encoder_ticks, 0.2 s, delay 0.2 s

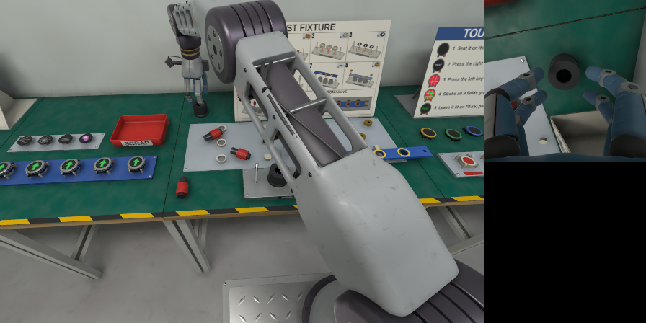R joints -23 66 41 0 73 31, 1007 301 72, 0 0 -100, 99 -15 0, 54, tips 18 -35 146, 18 35 147, -18 35 146, -18 -35 146. Torso joints 384. Base. Head -4 51. Camera 298 185 546, 63 -4 -78, -7 -100 0
1788,2801,2510,2048,2879,2406,54,18,-35,146,18,35,147,-18,35,146,-18,-35,146,384,0,0,2048,2005,2626

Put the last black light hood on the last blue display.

1788,2802,2524,2048,2862,2406,55,18,-36,146,18,36,147,-18,35,146,-18,-35,146,384,0,0,2048,2005,2626
